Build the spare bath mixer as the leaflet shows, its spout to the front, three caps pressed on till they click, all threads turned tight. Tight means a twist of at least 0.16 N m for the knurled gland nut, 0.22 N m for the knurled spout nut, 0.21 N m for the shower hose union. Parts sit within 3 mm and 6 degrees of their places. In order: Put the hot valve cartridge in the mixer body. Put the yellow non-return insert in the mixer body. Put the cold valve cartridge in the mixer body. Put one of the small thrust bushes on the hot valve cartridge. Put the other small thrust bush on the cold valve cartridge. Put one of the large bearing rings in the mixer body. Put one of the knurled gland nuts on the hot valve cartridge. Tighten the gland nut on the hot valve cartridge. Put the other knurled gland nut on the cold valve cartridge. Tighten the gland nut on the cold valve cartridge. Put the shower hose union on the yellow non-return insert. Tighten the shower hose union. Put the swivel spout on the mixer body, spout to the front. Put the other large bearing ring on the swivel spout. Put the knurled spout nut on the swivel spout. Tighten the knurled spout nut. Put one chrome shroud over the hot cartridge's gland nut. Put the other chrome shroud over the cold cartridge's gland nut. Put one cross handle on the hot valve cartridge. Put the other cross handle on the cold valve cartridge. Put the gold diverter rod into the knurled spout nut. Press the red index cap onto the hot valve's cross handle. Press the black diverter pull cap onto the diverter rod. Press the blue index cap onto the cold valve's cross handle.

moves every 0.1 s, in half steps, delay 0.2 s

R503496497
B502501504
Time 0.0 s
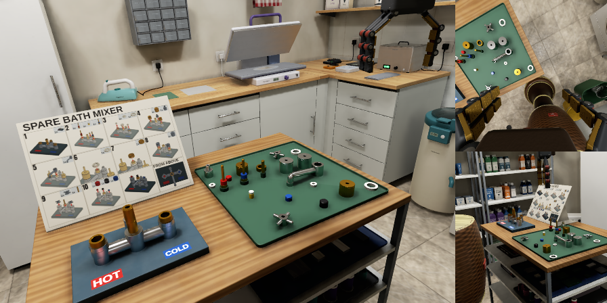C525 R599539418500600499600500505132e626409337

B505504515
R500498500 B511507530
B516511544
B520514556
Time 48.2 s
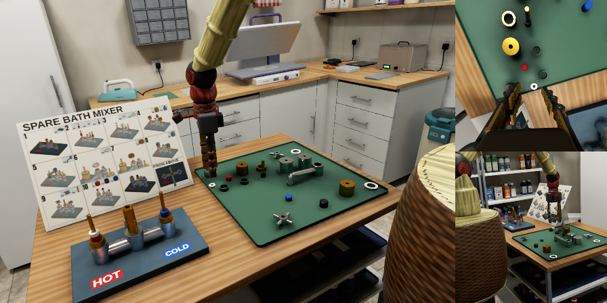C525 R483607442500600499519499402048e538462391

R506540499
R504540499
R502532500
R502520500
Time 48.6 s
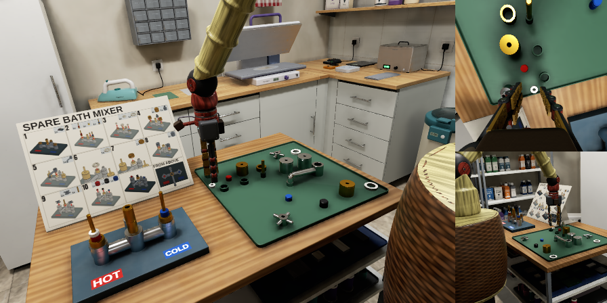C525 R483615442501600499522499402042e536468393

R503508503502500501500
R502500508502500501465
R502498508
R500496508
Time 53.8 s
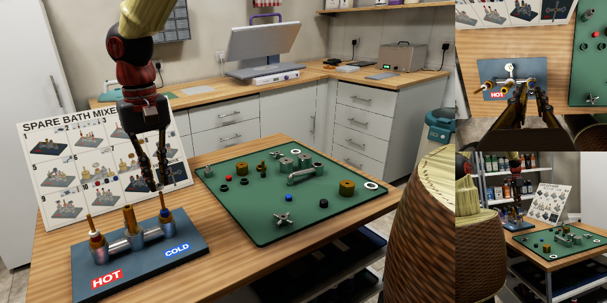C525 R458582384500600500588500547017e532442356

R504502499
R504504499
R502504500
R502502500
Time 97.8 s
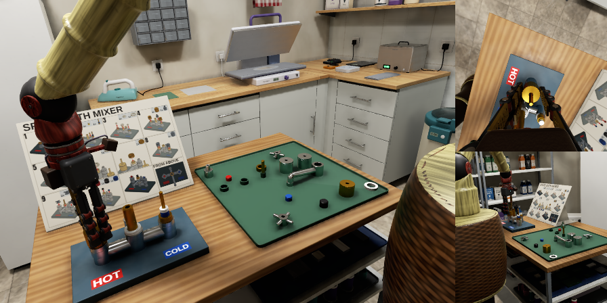C525 R425600366500600500436500577038e511469347

R506496501500610500500
R506496499500610498500
R506496499500610498500
R506494499498608500500
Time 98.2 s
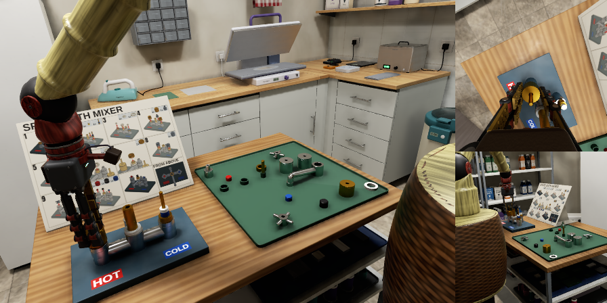C525 R425600366500600500510500600038e511470347

R506494499498608500500
R506494499500610500500
R506494499500610500500
R504494499498608500500
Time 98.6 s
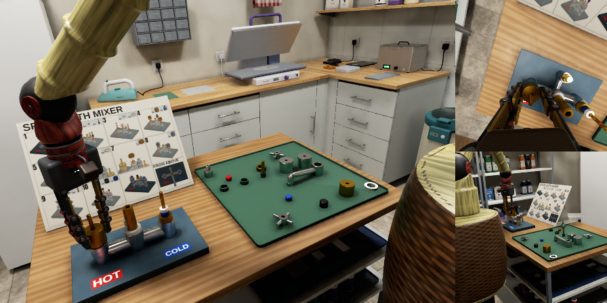C525 R425600366500600500577499564038e511470347

R504494499498608500500
R504494499500610500500
R504494499500610500500
R504494499500608500500
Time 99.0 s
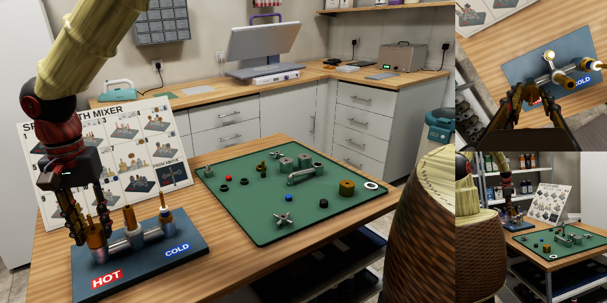C525 R425600366501600500600499490038e511470347

R504494499500608500500
R504494499500608500500
R504494499500608500500
R504496499500608500500
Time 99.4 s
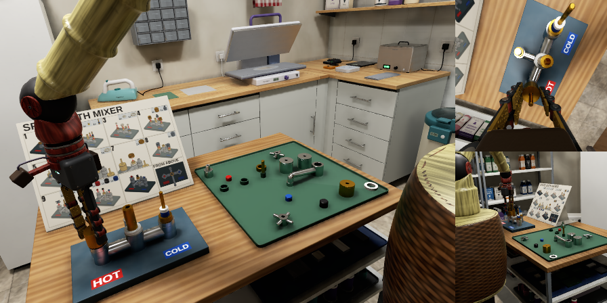C525 R426600366501600500564499423038e511470347

R502494500500602500510
R502494500500568500509
R504494499500532500500
hold
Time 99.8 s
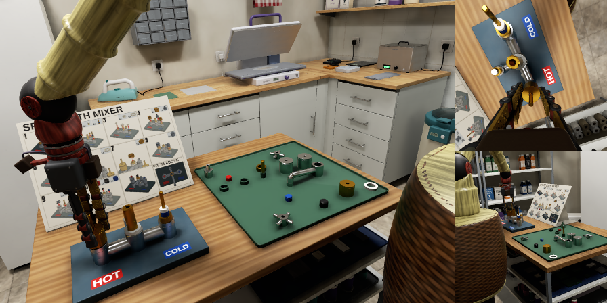C525 R425600366501600500502500400038e511470347

hold
R504498499500500500500
R502498500
hold
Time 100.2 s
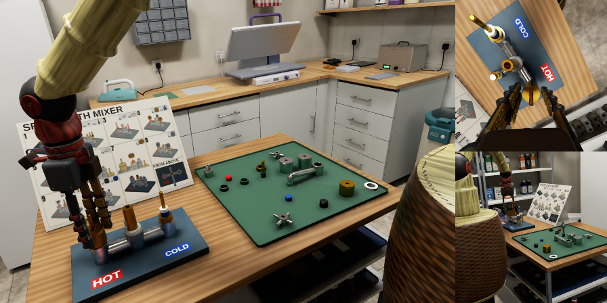C525 R426600366501600500497500400047e511470347

hold
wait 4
R506494499
hold
hold
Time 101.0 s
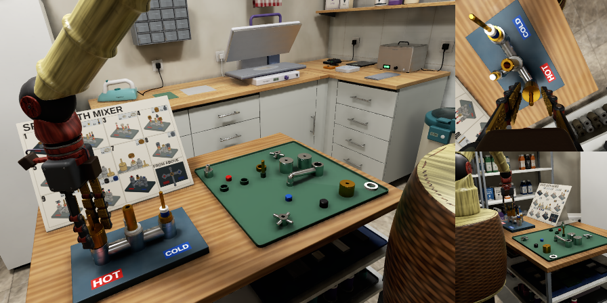C525 R425600366501600500497500400047e511470347

hold
R502496500500456502500
R502496500500412502500
R504496499500394500500
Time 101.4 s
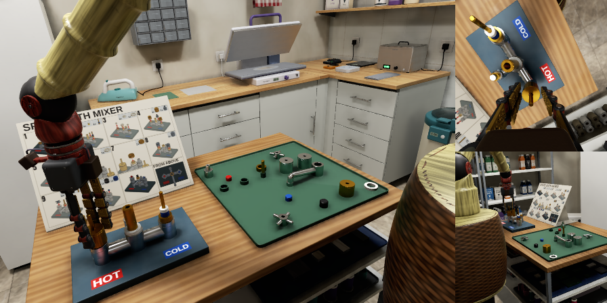C525 R426600366501600500500500400047e511470347

R504496499500392500500
R502496500500392500500
R504496501500392500500
R504496501500392500500
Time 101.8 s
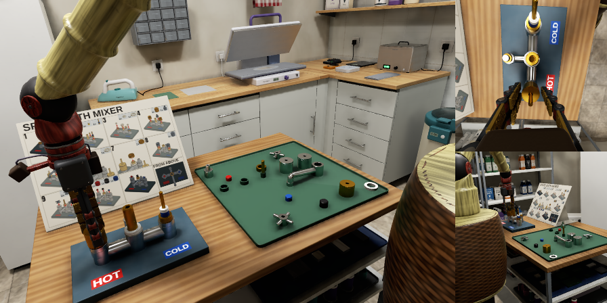C525 R426600366500600500569500428047e511470347

R504496499500392500500
R502496500500392502500
R504496499500392502500
R504496499502392500500
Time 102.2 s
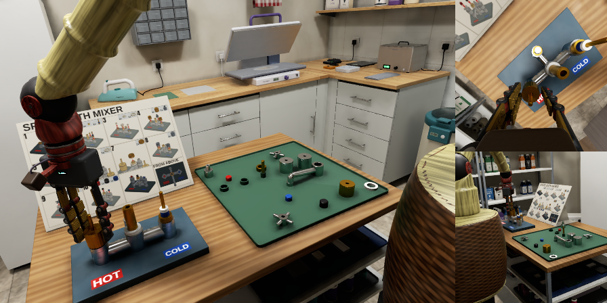C525 R426600366501600500600499498047e511470347

R504496499502392500500
R502496500500392500500
R504496499500392500500
R502494500500392500500
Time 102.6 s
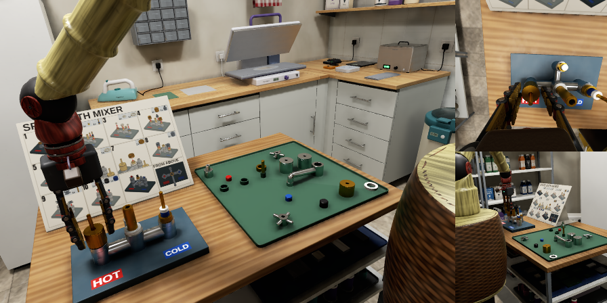C525 R426600366500600500572500569047e511470347

R504496499500392500500
R504496499500392500500
R504496499500392500500
R504496499500392502500
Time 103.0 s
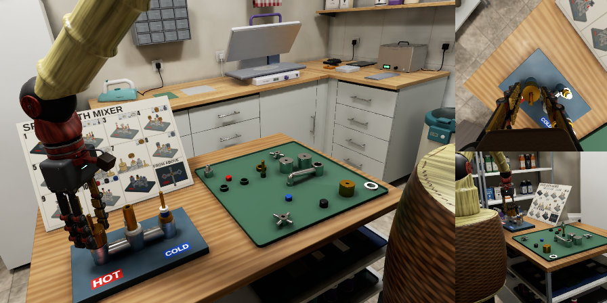C525 R426600366501600500503500600047e511470347

R504496499500392502500
R504496499502392500500
R502494500502392500500
R502496500500392500500
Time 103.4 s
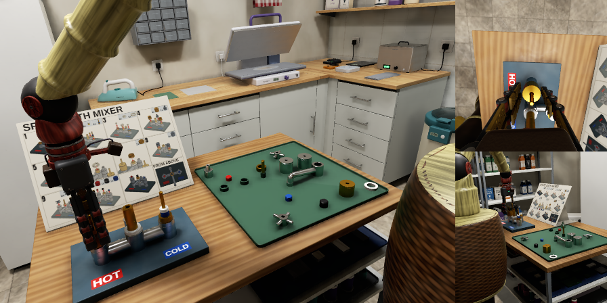C525 R426600366500600500431500573047e511470347

R504496499500392500500
R504496499500392500500
R504496499500392500500
R504496499500392500500
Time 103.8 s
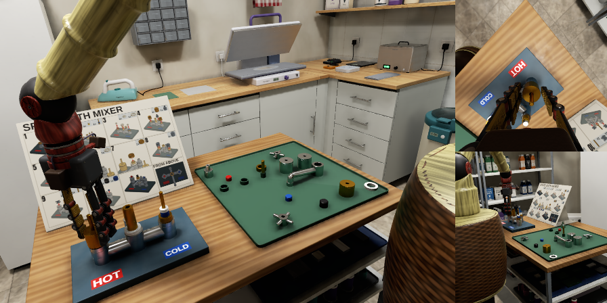C525 R426600366501600500400501503047e511470347

R504496499500392502500
R504496499500392502500
R504496499500398500484
R502494500500432500500
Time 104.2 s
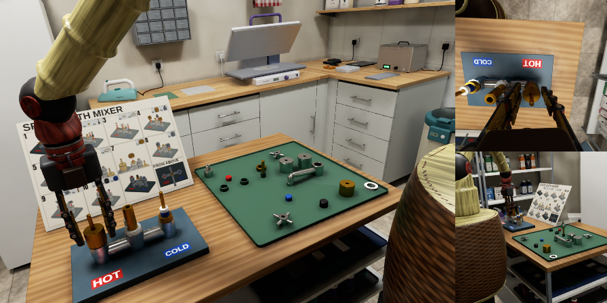C525 R426600366500600500427500431047e511470347

R502494500500470500500
R504496499500492500500
hold
R504496499
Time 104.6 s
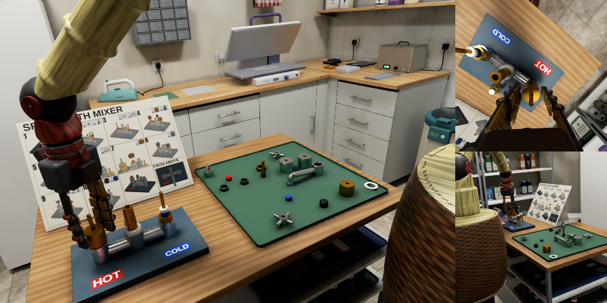C525 R426600366501600500461500408044e511470347

hold
hold
R504496501500500500492
hold
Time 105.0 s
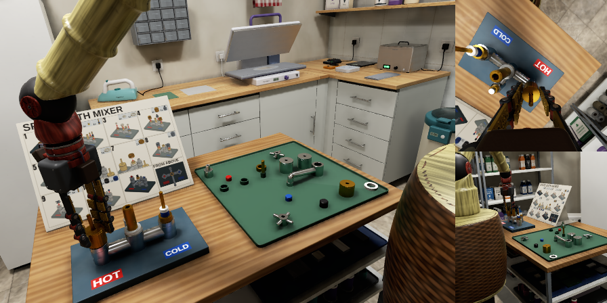C525 R426600365501600500461500408038e511470347

hold
R504496501500544500500
R504496501500590500500
R504496501500610500500
R504496501500612500500
R504496501500614500500
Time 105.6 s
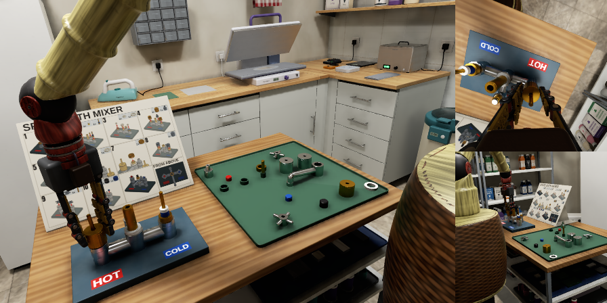C525 R425600365501600500422500438038e511470347

R504496501500614500500
R506496501500614500500
R506496501500612500500
R506496501500612500500
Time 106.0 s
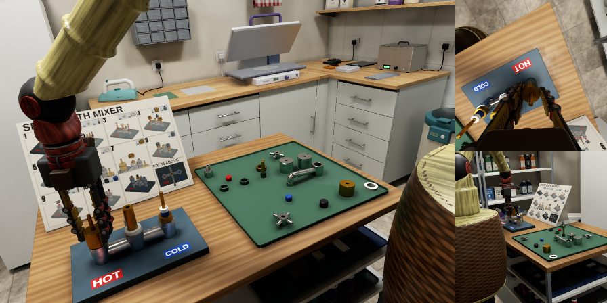C525 R425600365501600500401501514038e511470347

R506496501500614500500
R506496501500614500500
R506496501500614500500
R506496499500614500500
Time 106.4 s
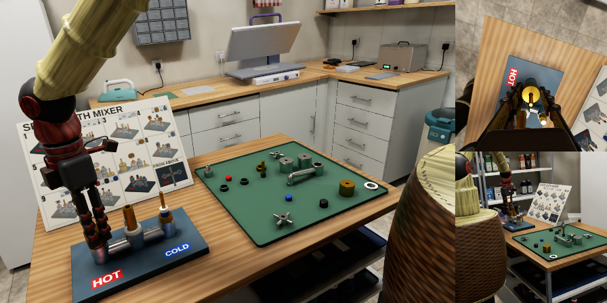C525 R425600366501600500441500581038e511470347

R506496499500612500500
R506496499500612500500
R506496499500614500500
R506496499500614500500
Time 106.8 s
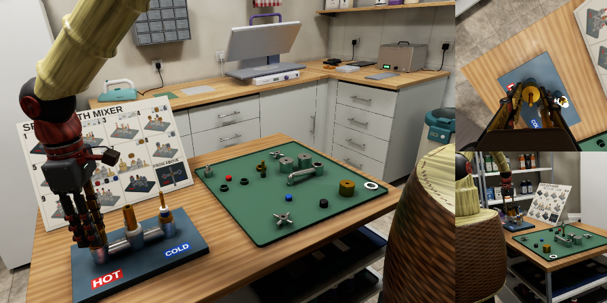C525 R425600366501600500518500598038e511470347

R506496499500612500500
R506496499500612500500
R506496499500614500500
R505496497500614500500
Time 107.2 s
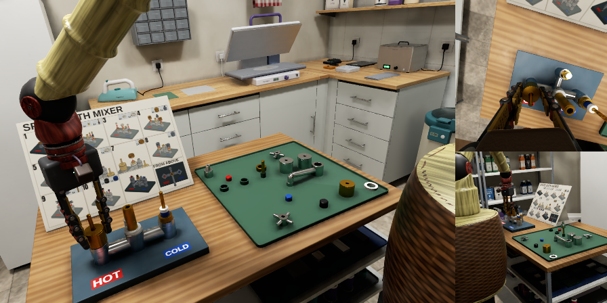C525 R425600366501600500583499555038e511470347

R503496497500610500500
R503496497500592500500
R503496497500568500500
R504496499500536500500
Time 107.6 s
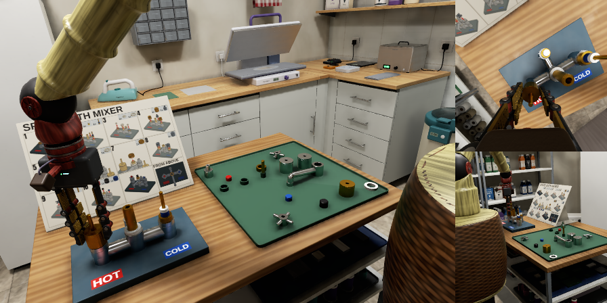C525 R426600366501600500598499483038e511470347

hold
hold
R504496499500538500500
R504496499500576500500
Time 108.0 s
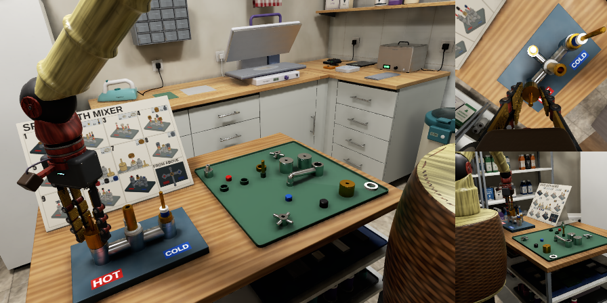C525 R426600366501600500595499468038e511470347

R504496499500592500500
R504496499500588502512
R504496499500560502500
R506496501500530500500
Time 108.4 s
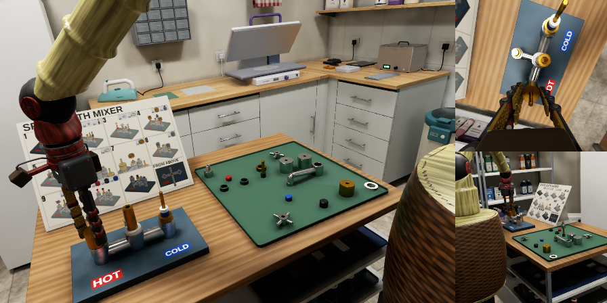C525 R425600365500600500562500421038e511470347

hold
hold
hold
hold
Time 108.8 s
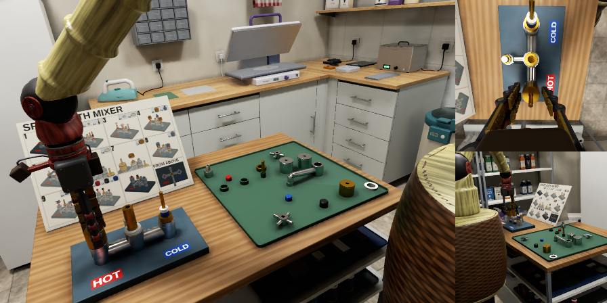C525 R426600366500600500551500414050e511470347

hold
hold
R504480499
R504460499
R506430501
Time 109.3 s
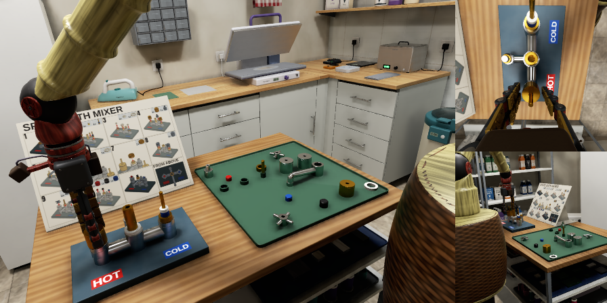C525 R426600366501600500551500414050e511469347

R513410503500498500500
R529404510500494500500
R551416517500488500500
R576440525500482498500
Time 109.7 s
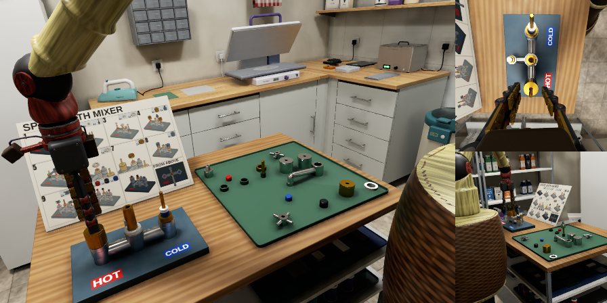C525 R427586366500600500552500415050e517458346

R592464531500478498500
R601490535500474498500
R603506537500474498500
R605514536500474498500
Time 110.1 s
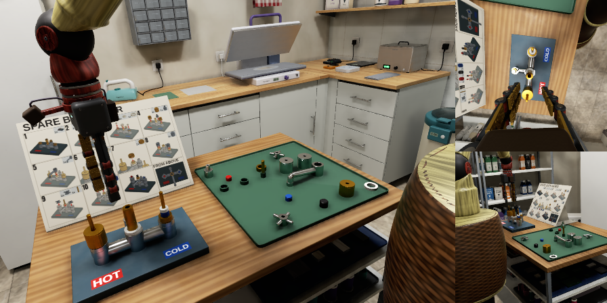C525 R443575372500600500563500422050e529445349

R603516535500474498500
R603516535501474498500
R605518535501474498500
R605518536502474500500
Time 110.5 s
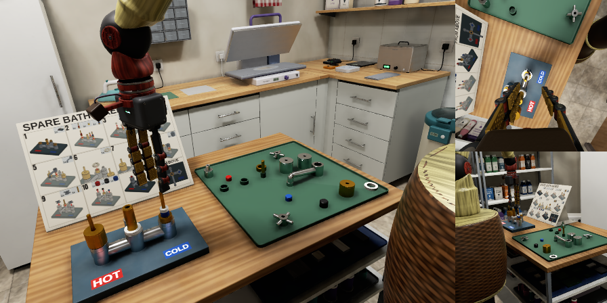C525 R464579379500600499577500436050e540438352

R603518537500476500500
R603516537500476498500
R603518537501474498500
R603518535501474498500
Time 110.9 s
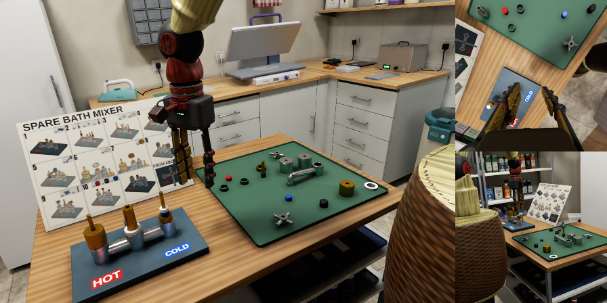C525 R485583386499600499587500451050e549434356

R603518535501474498500
R603516537502474500500
R603518537502474500500
R603518537501476498500
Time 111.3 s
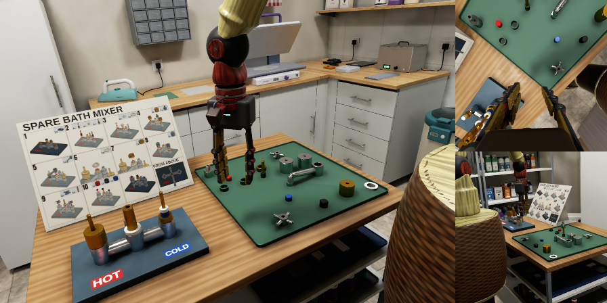C525 R506587394500600500595500469050e558432361

R603518535501476498500
R603518537501474498500
R603518537501474498500
R603518537501474498500
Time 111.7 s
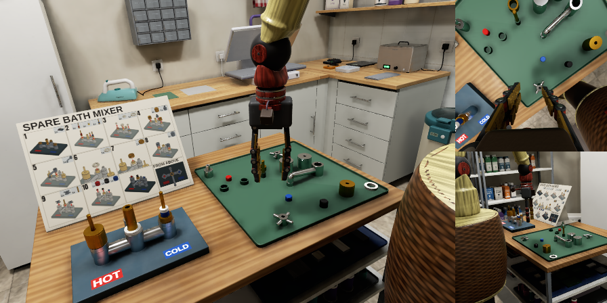C525 R528592401499600500599500486050e567431367

R603518537502474500500
R605520535501474498500
R603520537501476498500
R601520537501476498500
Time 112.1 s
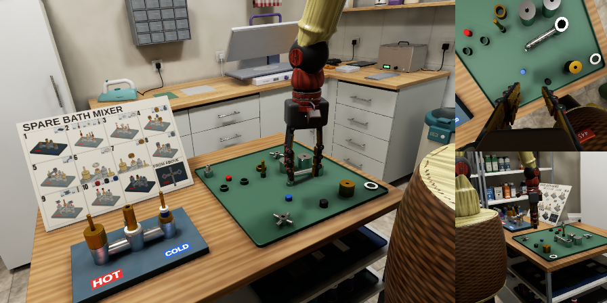C525 R549596408499600500600501506050e576432374

R599524536501476498500
R587526530501478498500
R572526526501482498500
R547524517501490498500
